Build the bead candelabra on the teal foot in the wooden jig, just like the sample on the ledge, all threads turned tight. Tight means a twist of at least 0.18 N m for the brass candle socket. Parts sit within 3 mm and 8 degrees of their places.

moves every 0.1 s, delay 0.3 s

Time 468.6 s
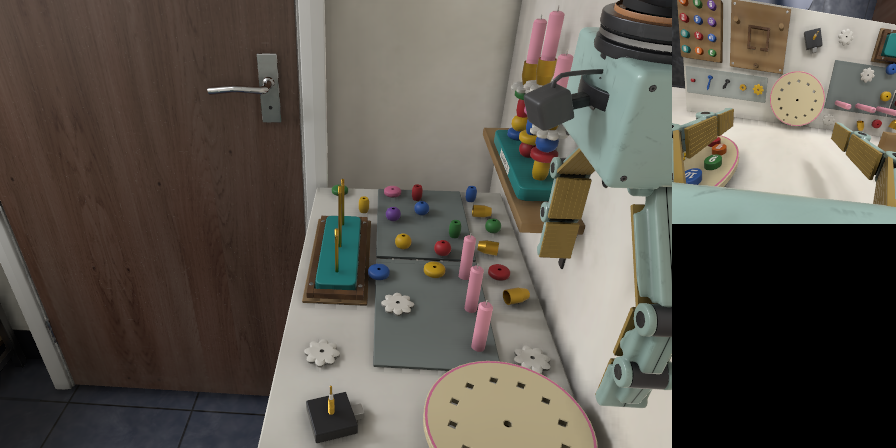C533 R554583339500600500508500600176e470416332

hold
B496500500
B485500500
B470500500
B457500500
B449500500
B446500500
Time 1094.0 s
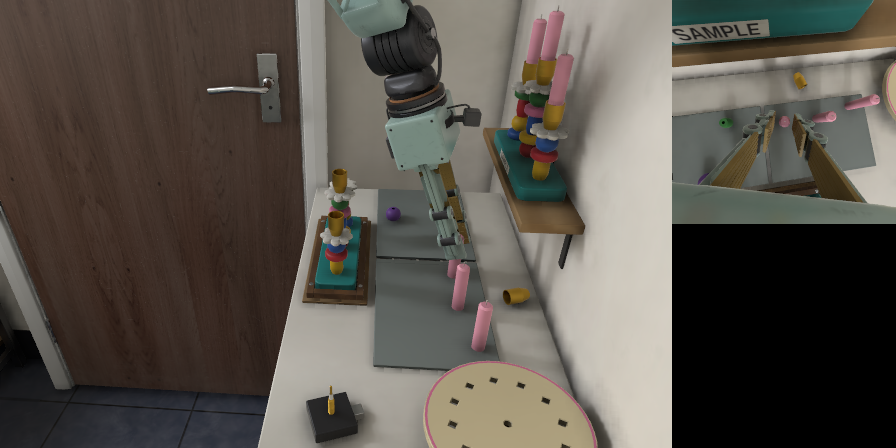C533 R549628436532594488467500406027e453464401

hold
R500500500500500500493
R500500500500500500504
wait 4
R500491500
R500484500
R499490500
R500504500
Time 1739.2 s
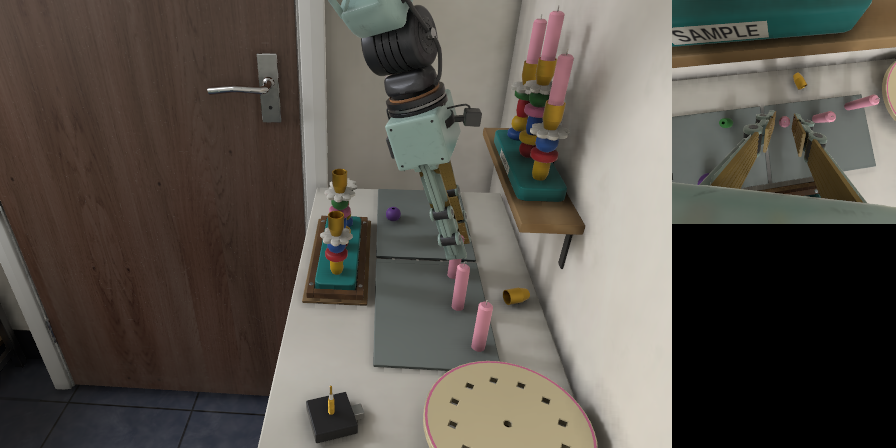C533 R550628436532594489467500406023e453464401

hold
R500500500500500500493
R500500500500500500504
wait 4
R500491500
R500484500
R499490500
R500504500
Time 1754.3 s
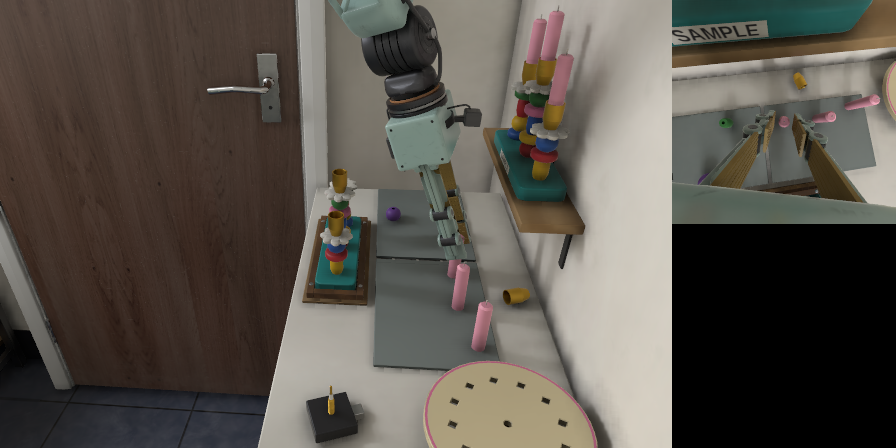C533 R550628436532594489467500406036e453464401

hold
hold
hold
R500500500500500500493
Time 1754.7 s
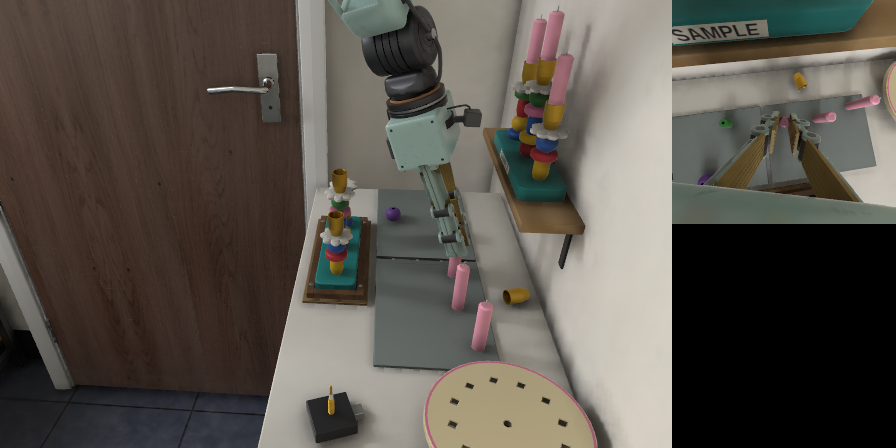C533 R550628436532594489467500406018e453464401

R500500500500500500504
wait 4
R500491500
R500484500
R499490500
R500504500
R501512500
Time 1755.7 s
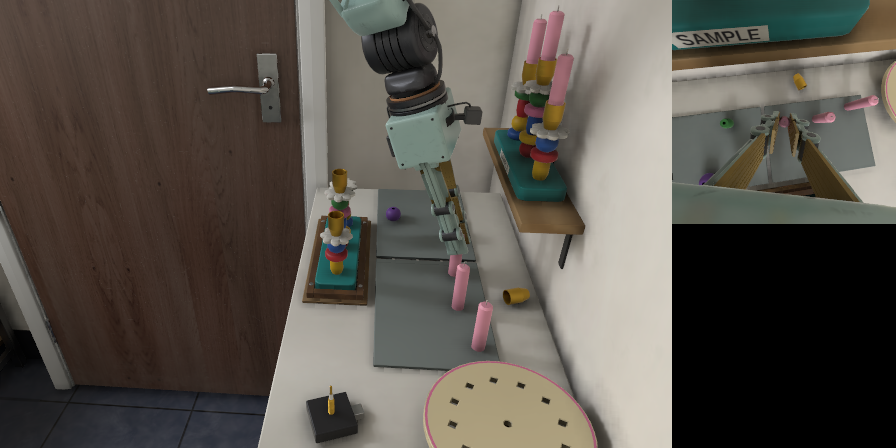C533 R549625436533594489467500406018e452462401

R501510500
R500506500
R500502500
hold
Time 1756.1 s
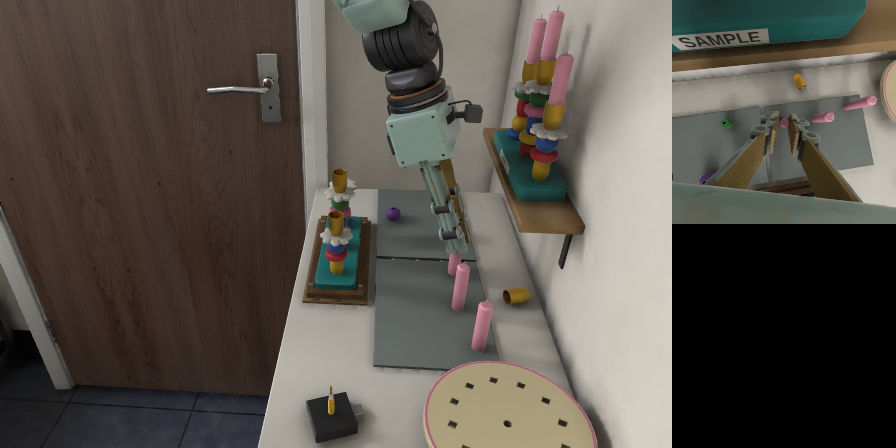C533 R550628436532594489467500406018e453464401

hold
R500501500500500500511
R500500500
hold
hold
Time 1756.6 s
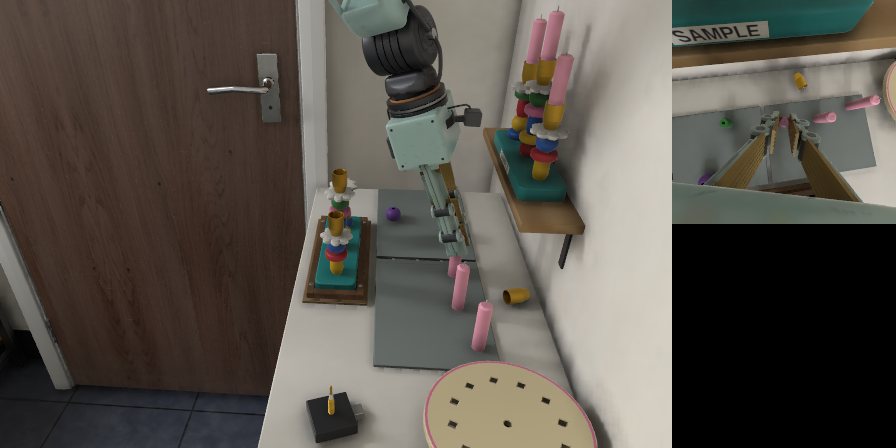C533 R550628436532594489467500406018e453464401

hold
hold
hold
hold
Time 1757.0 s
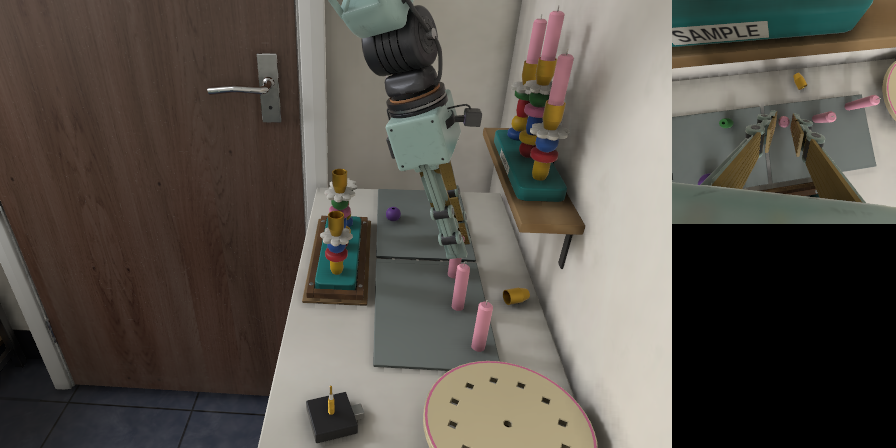C533 R550628436532594489467500406030e453464401

hold
hold
hold
hold
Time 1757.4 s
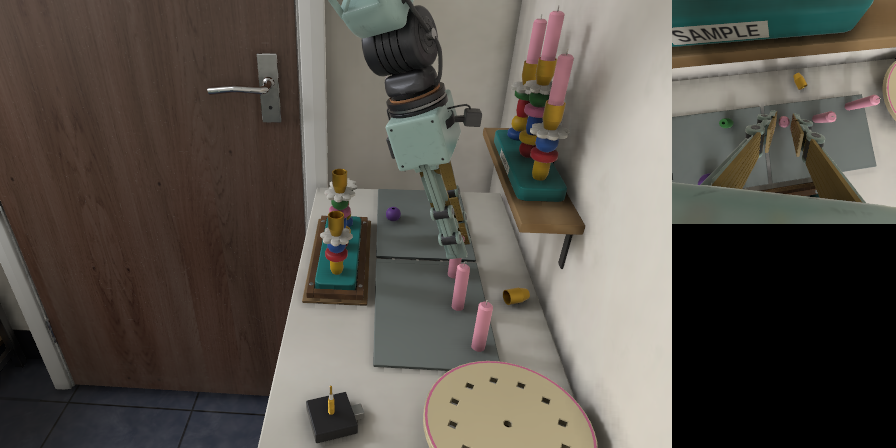C533 R550628436532594489467500406030e453464401

hold
R500483500
R499467500500500500506
R498466500
R500480500
R500494500
R500497500
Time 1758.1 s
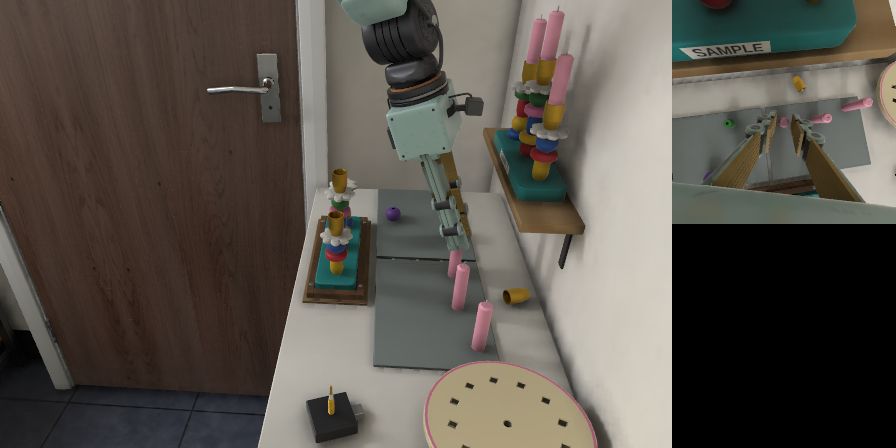C533 R549619436533594489467501406030e449457399

hold
hold
hold
hold
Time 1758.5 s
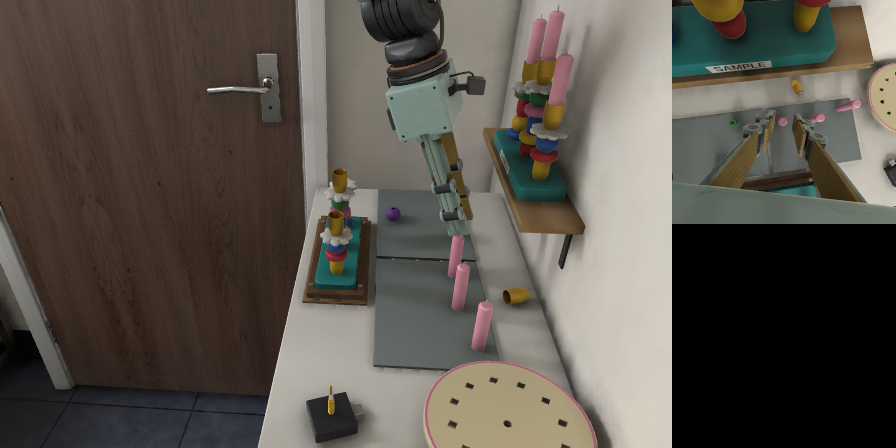C533 R549616436532594489467500406036e449456399

R500515500
R501530500
R501533500
R500522500
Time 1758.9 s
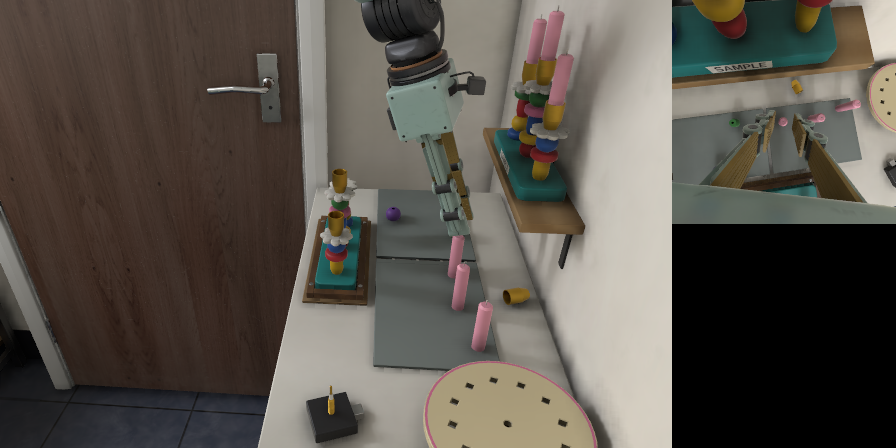C533 R549620436532594489467500406036e449458399

R500509500
R500505500
hold
R499499500500500500478
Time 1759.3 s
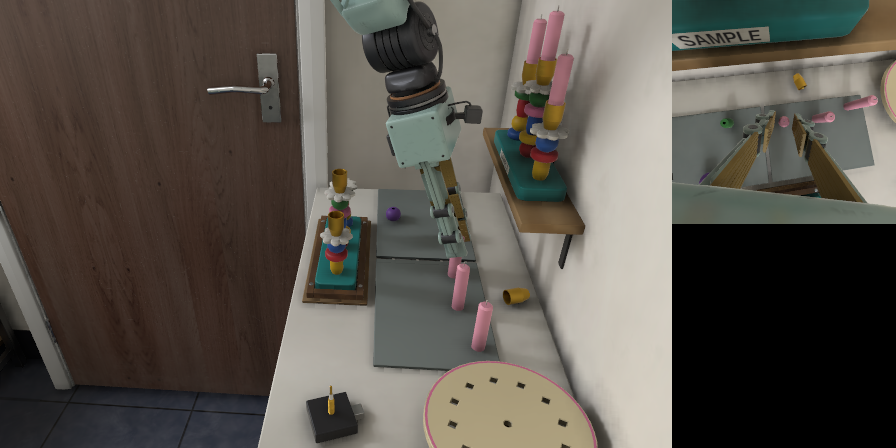C533 R550628436532594489467500406036e453464401

hold
R500500500
hold
hold
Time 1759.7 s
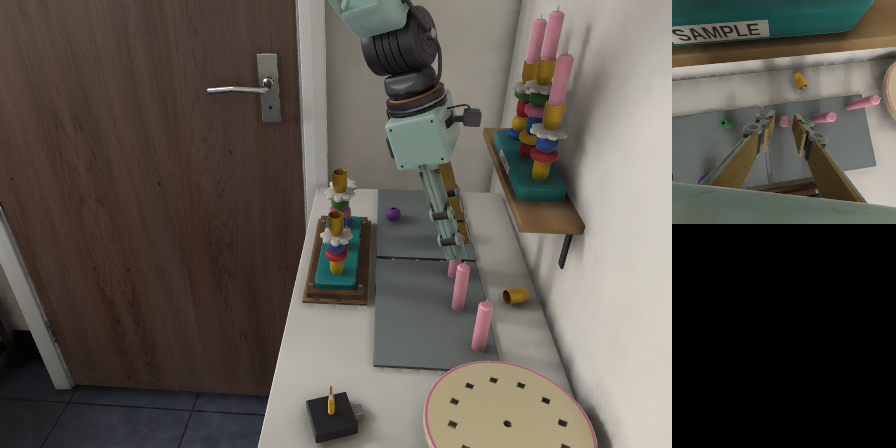C533 R549628436532594489467500406027e453464401

hold
R500501500500500500493
R500501500500500500504
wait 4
R500492500
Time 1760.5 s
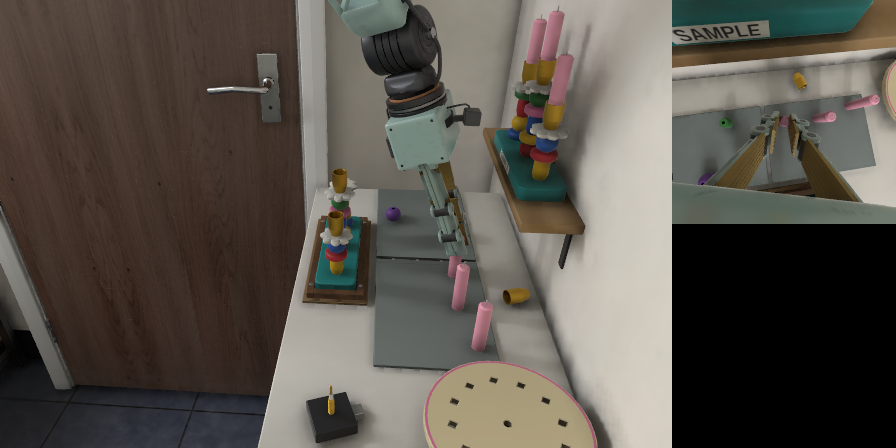C533 R549628436532594488467500406018e453464401

R500485500
R500489500
R500503500
R501511500
R500510500
R500506500
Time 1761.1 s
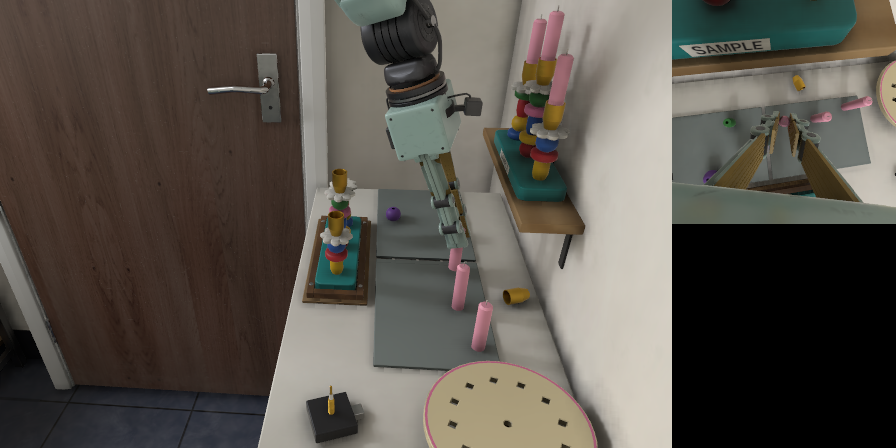C533 R549624436532594489467500406018e452462401

R500503500
hold
hold
R500500500500500500511
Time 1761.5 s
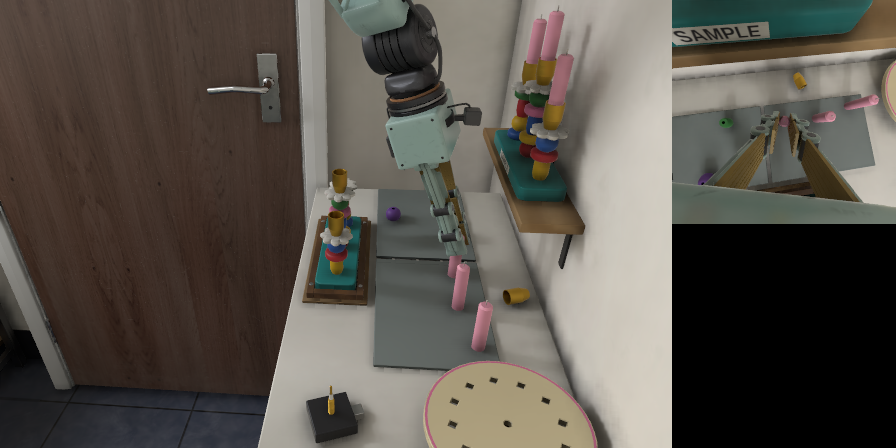C533 R550628436532594488467500406018e453464401

hold
hold
hold
hold
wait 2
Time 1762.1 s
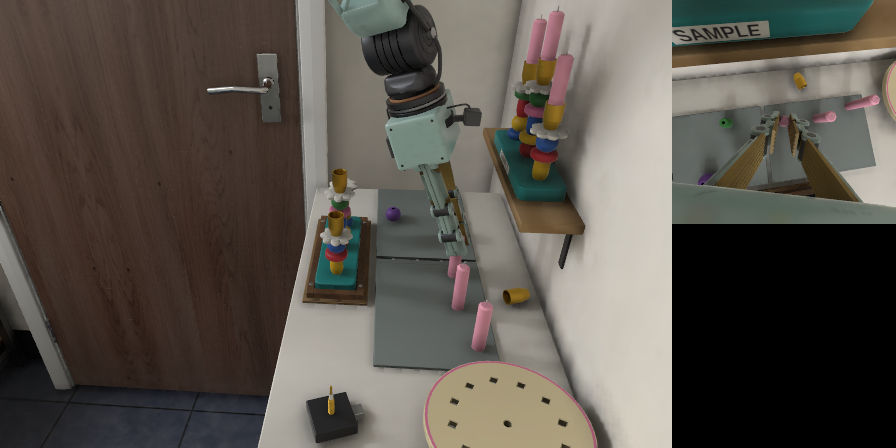C533 R550628436532594488467500406018e453464401

hold
hold
hold
hold
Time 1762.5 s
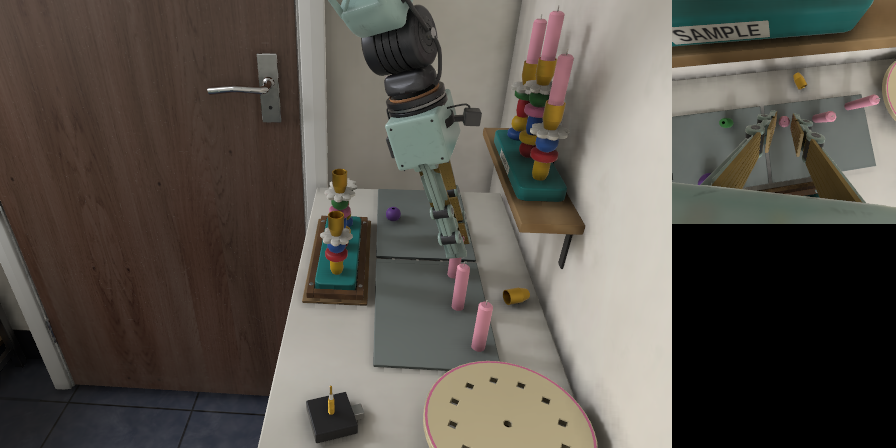C533 R550628436532594488467500406030e453464401

hold
R500483500
R500468500500500500506
R499467500
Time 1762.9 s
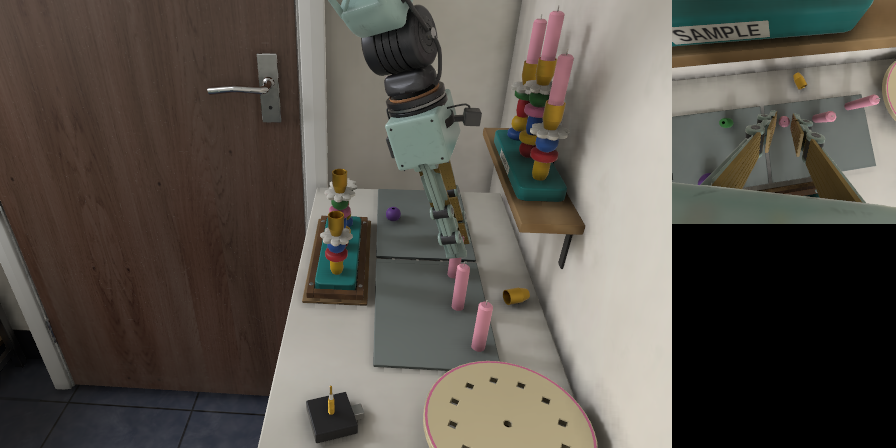C533 R550628436532594488467500406030e453464401

R500481500
R500493499500501501500
hold
hold
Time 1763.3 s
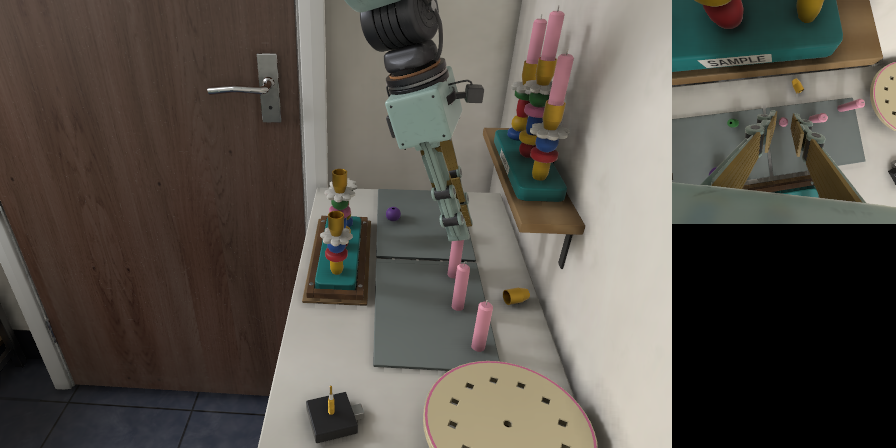C533 R549617436533594489467500406036e449457399

hold
hold
hold
R500515501
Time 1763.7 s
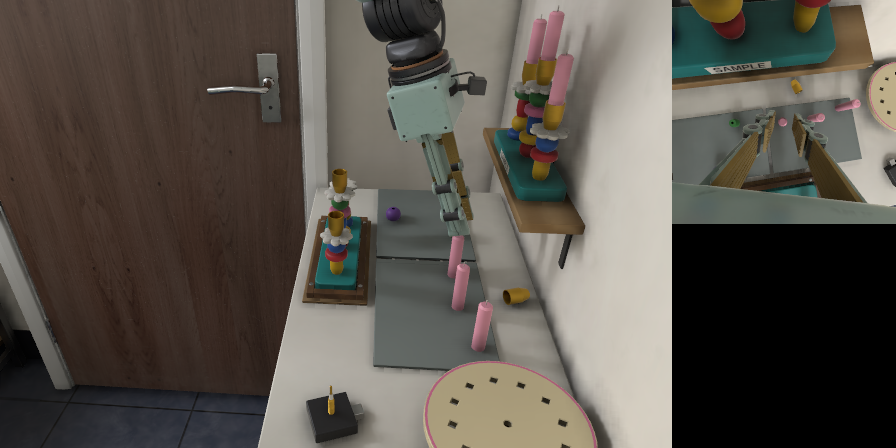C533 R549616436532594489466500406036e449457399

R500529501
R501533501
R500522500
R500510500
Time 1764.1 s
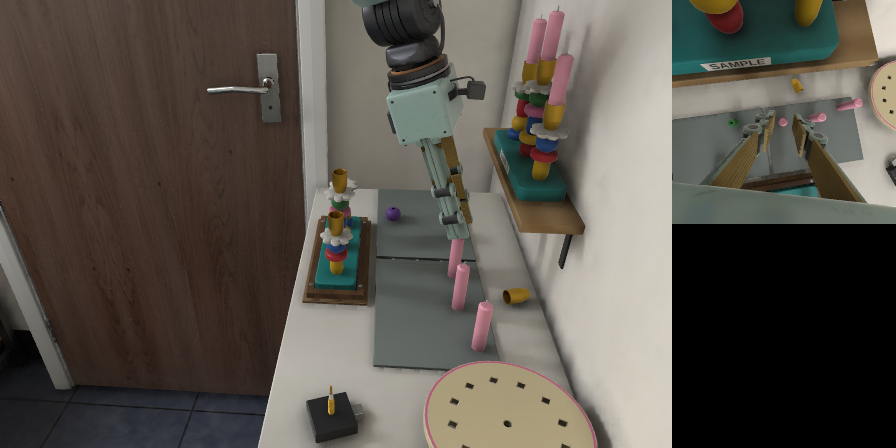C533 R549622436532594489466500406036e451460400

hold
hold
R500499500500500500478
hold
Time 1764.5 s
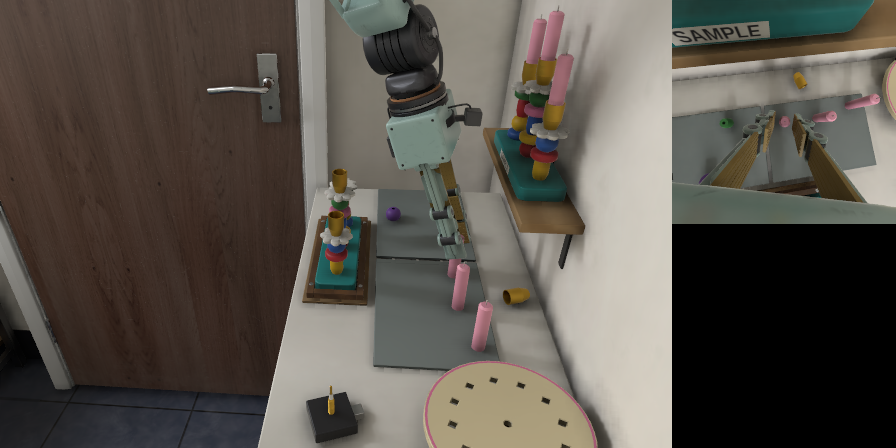C533 R550628436532594488466500406036e453464401

hold
hold
hold
hold
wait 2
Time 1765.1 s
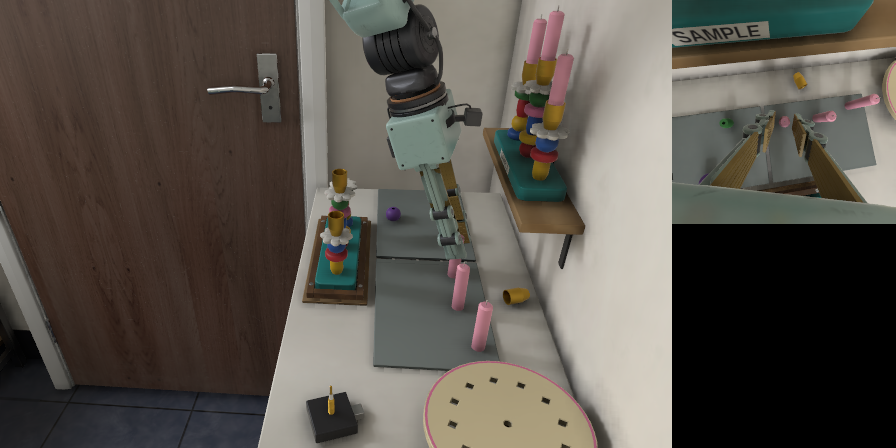C533 R550628436532594488466500406025e453464401

hold
R500500500500500500493
R500500500500500500504
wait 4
R500491500
R500484500
R499490500
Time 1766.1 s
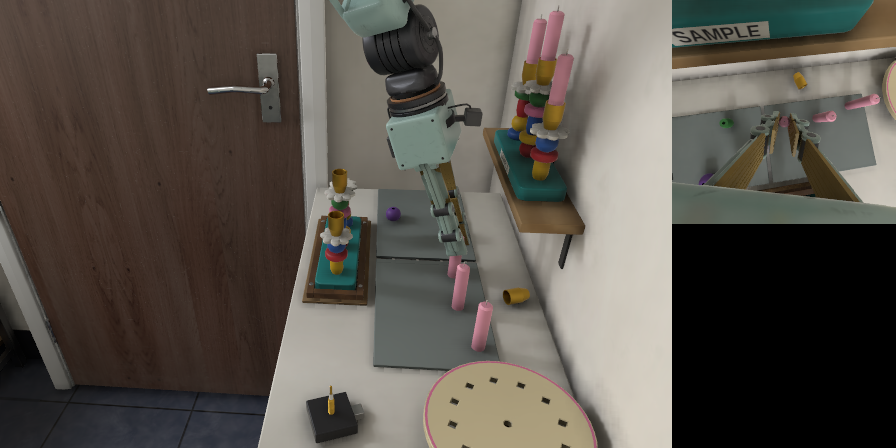C533 R550628436532594488466500406018e453464401

R500504500
R501512500
R500510500
R500507500
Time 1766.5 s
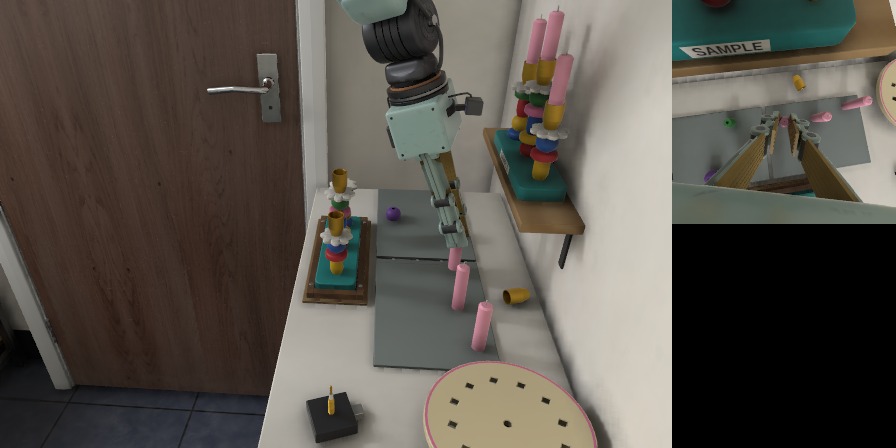C533 R549625436532594488466500406018e452462401

hold
hold
hold
R500500500500500500511
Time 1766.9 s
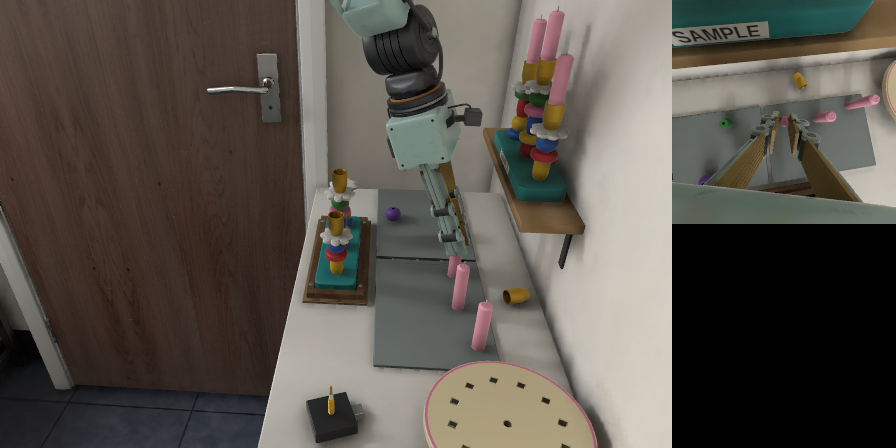C533 R550628436532594488466500406018e453464401

hold
hold
hold
hold
hold
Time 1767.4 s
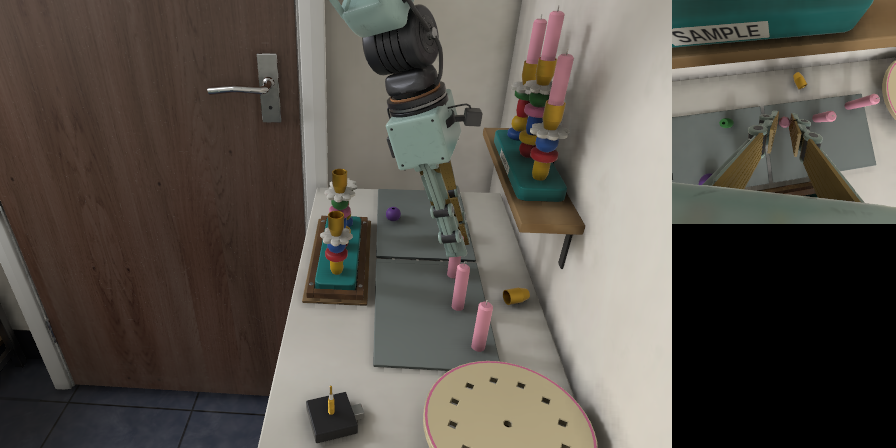C533 R550628436532594488466500406030e453464401

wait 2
R500483499
R500467499500500500506
R499466500
R500481500
R500494500
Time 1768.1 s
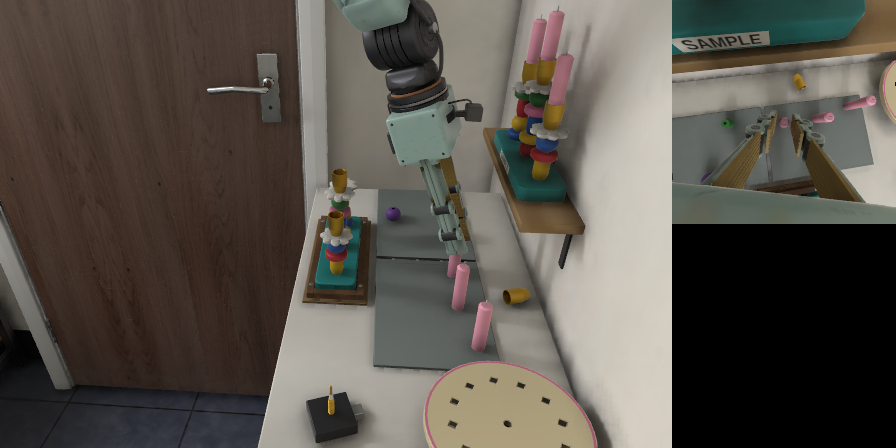C533 R549619436533594489467500406034e451460400

hold
hold
hold
hold
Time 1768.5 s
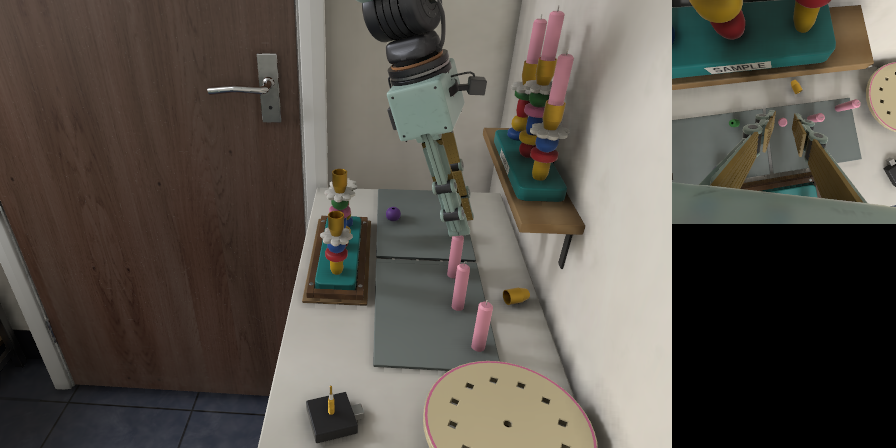C533 R549616436532594489466500406036e449456399

hold
R500515500
R500530500
R501533500
R499522500
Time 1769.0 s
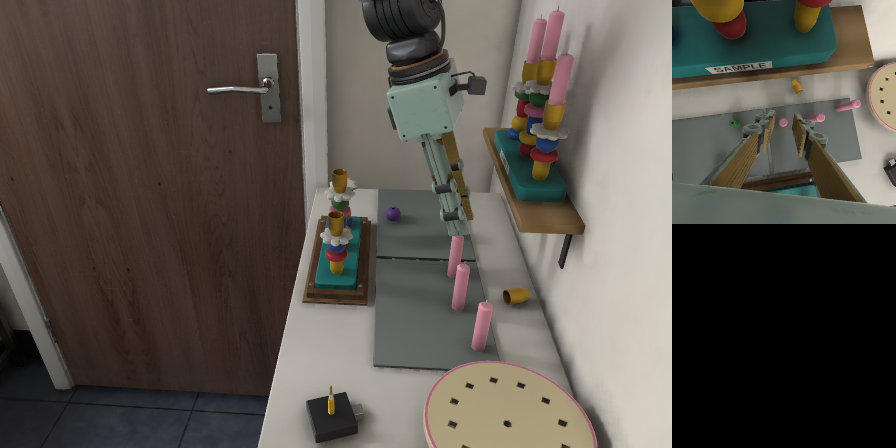C533 R549616436532594488466500406036e450458399

R499509500
hold
hold
R500500500500500500478
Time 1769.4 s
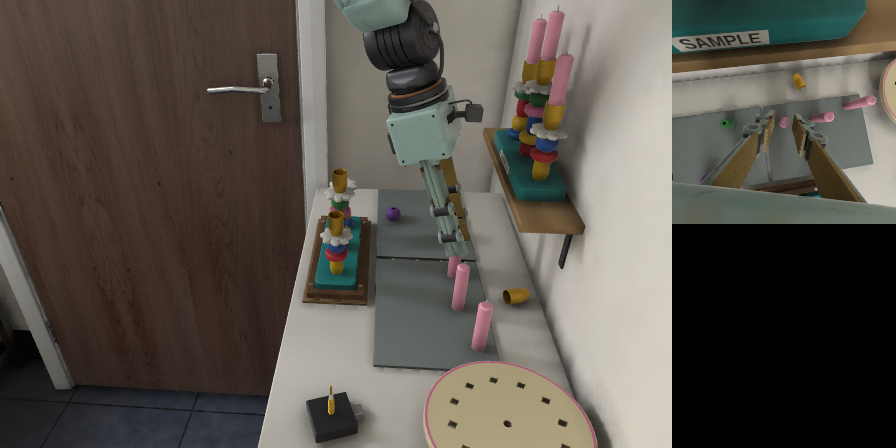C533 R549628436532594488466500406036e453464401

hold
hold
hold
hold
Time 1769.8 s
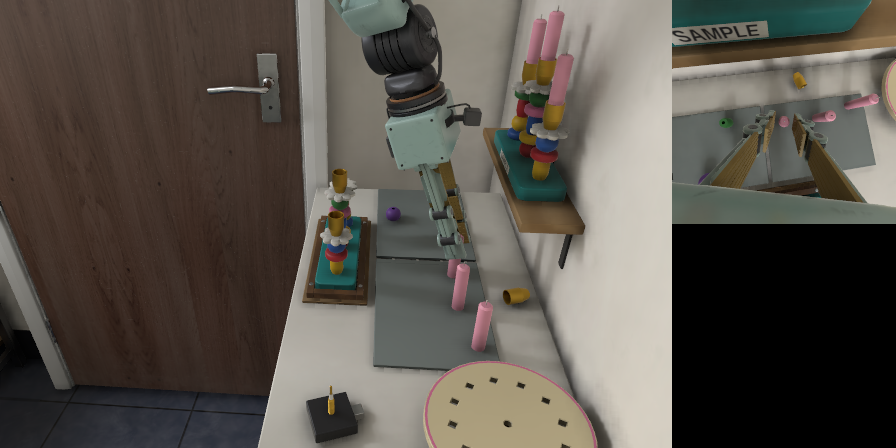C533 R549628436532594488466500406036e453464401

hold
hold
R500500500500500500493
R500500500500500500504
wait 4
R500491500
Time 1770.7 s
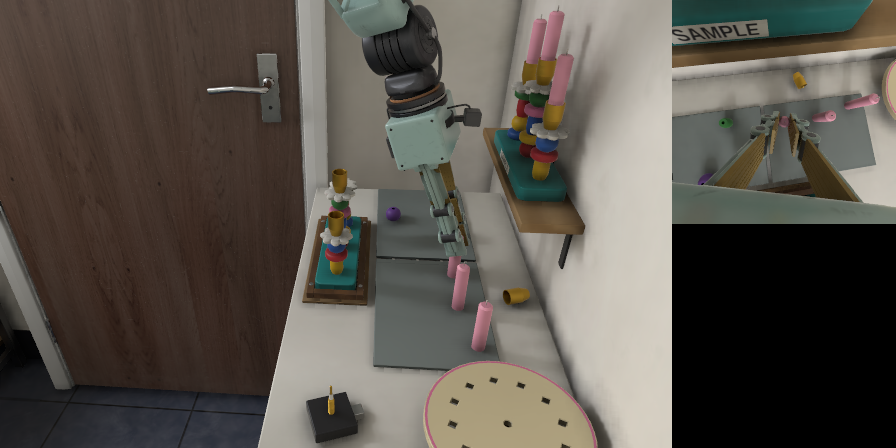C533 R549628436532594488466500406018e453464401

R500484500
R500490500
R501504500
R501512500500500500500
R500510500
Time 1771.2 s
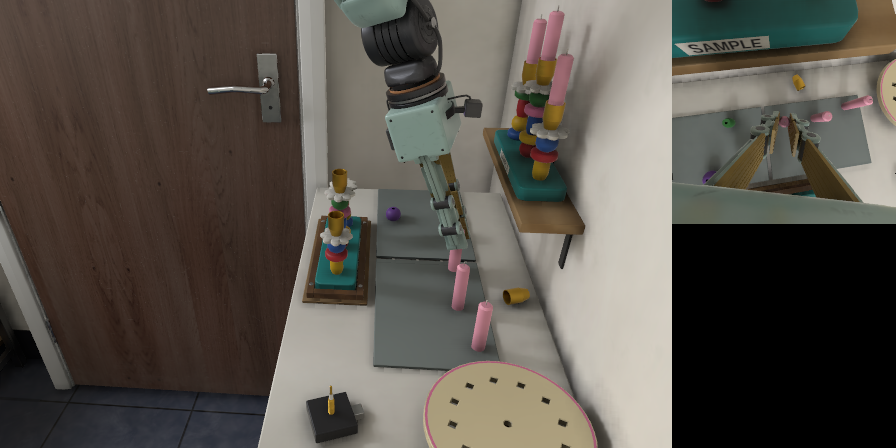C533 R549624436532594488466500406018e451461401

R500506500
hold
hold
hold
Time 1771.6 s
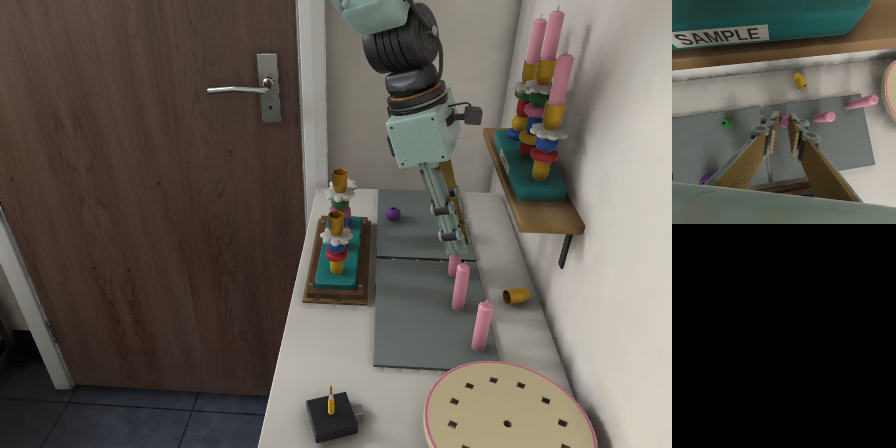C533 R550628436532594488466500406018e453464401

R500500500500500500511
hold
hold
hold
hold
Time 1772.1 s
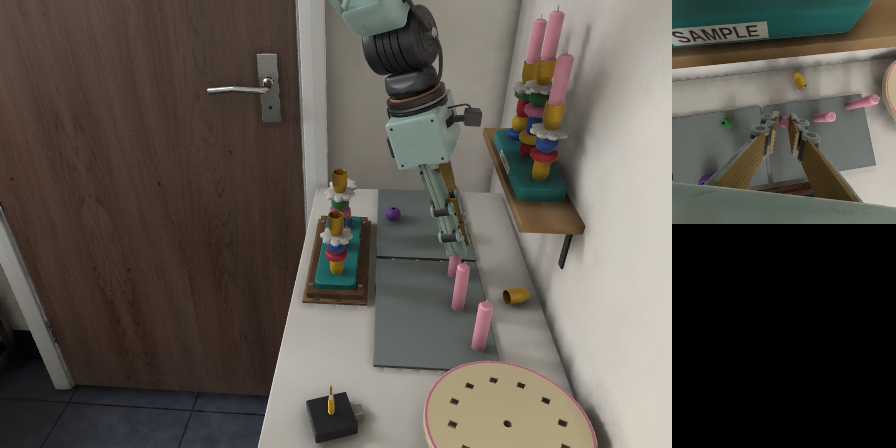C533 R550628436532594489466500406019e453464401

hold
hold
hold
hold
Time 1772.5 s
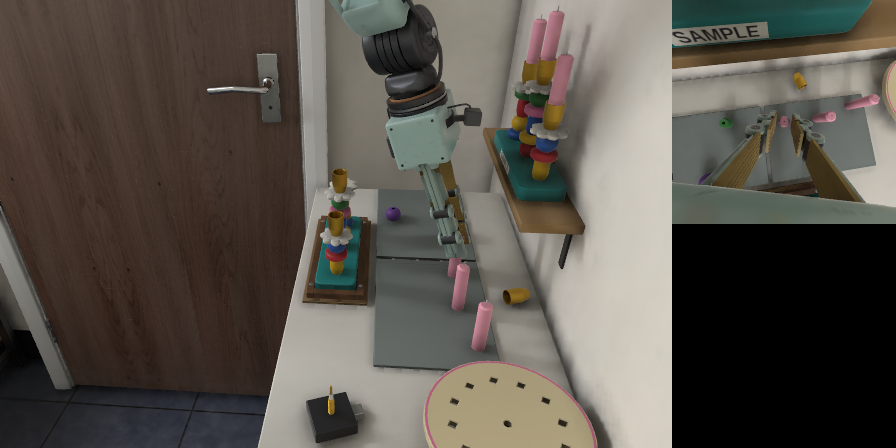C533 R550628436532594489466500406030e453464401

hold
hold
hold
R500483500
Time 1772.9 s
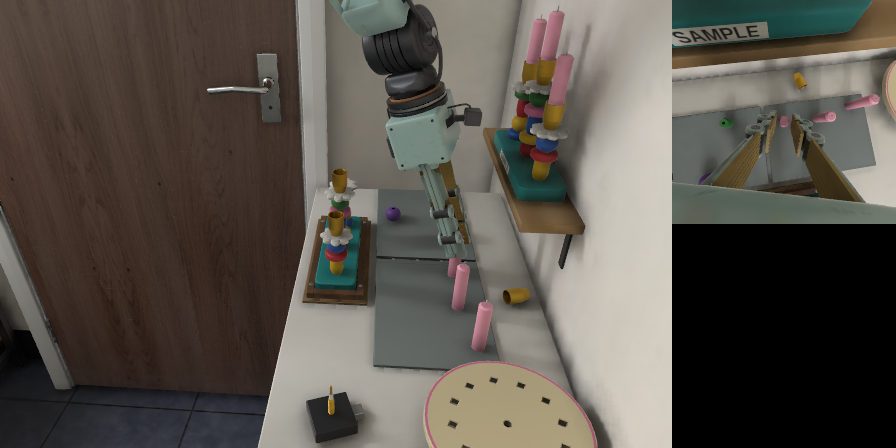C533 R550628436532594489466500406030e453464401

R500468500500500500506
R499467500
R500481500
R500493499
hold
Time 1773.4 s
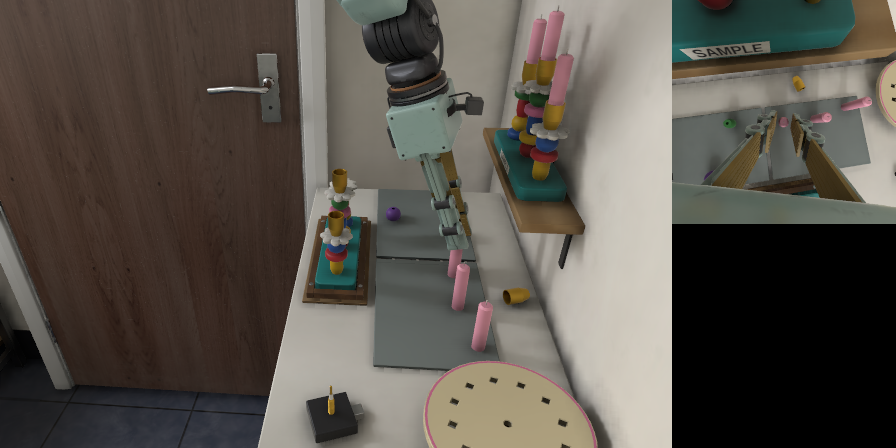C533 R549619436533594489467501406030e449457399

hold
hold
hold
hold
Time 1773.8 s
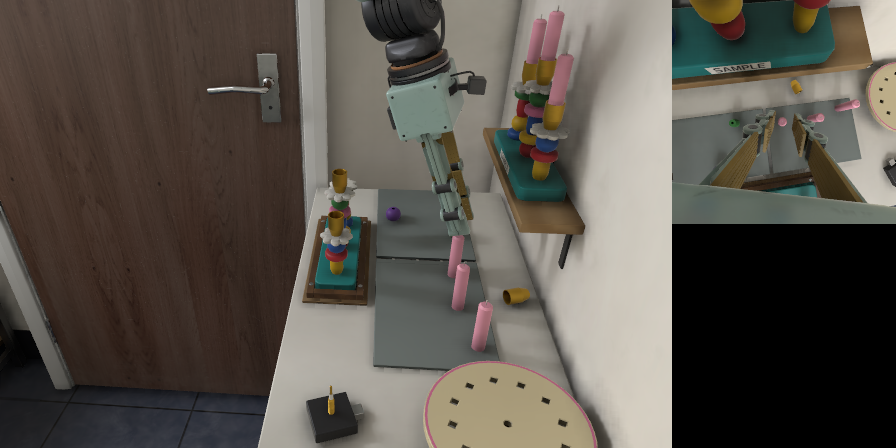C533 R549616436532594489466500406036e449456399

R500516501
R500530501
R501533501
R500522500
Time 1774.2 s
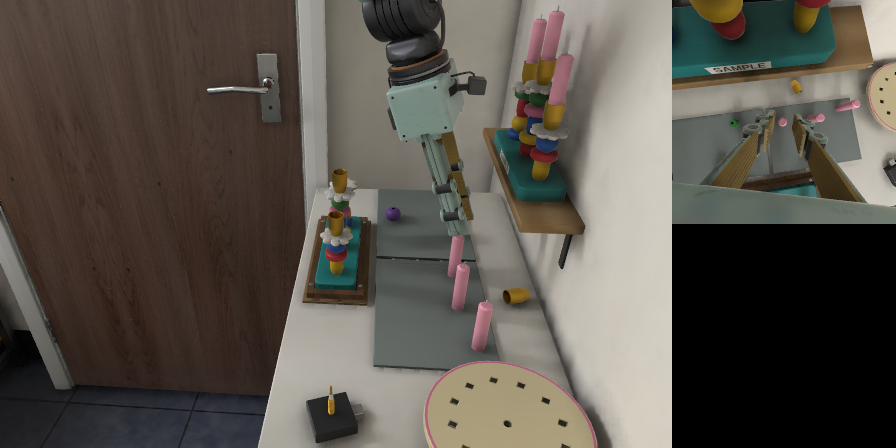C533 R549617436532594489466500406036e450458399

R500510501
hold
hold
R500499499500500500478
